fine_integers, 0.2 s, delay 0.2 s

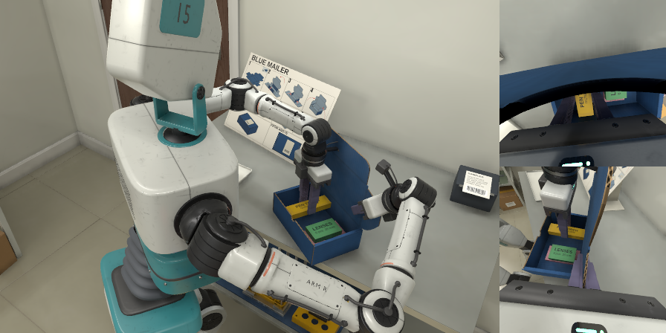R 513 -83 127, 2 67 -74, 100 0 2, 3. L 442 53 56, -1 0 -100, -2 -100 0, 38. Base. Camera -132 -753 951, 34 72 -61, 91 -42 1
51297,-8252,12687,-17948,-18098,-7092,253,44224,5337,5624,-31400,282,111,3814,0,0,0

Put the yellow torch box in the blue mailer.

51144,-8204,12682,-17826,-18162,-7009,37,44497,5296,2240,-31400,285,115,5214,4,-2,0
